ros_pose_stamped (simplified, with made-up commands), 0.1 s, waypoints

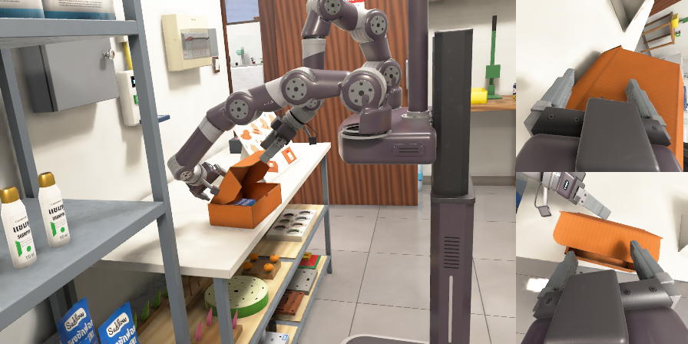R 406 -2 1001, 72 9 -69, 30 -94 19, 94. L 578 26 890, -6 -84 -54, -70 -35 63, 92. Base. Camera -107 1370 1339, 36 -90 -27, -93 -34 -9
right_pose: {position: {x: 0.4060, y: -0.0023, z: 1.0013}, orientation: {x: 0.902, y: 0.175, z: 0.395, w: 0.026}}
right_gripper: {position: 0.0936}
left_pose: {position: {x: 0.5781, y: 0.0261, z: 0.8897}, orientation: {x: 0.806, y: -0.344, z: 0.157, w: 0.456}}
left_gripper: {position: 0.0922}
base: {forward: 0.0000, left: 0.0000, turn_left: 0.000}

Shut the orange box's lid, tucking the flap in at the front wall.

right_pose: {position: {x: 0.4167, y: 0.0127, z: 0.9931}, orientation: {x: 0.925, y: 0.018, z: 0.378, w: 0.019}}
left_pose: {position: {x: 0.5781, y: 0.0261, z: 0.8898}, orientation: {x: 0.806, y: -0.345, z: 0.157, w: 0.455}}
left_gripper: {position: 0.0921}
base: {forward: -0.0002, left: 0.0004, turn_left: -0.001}
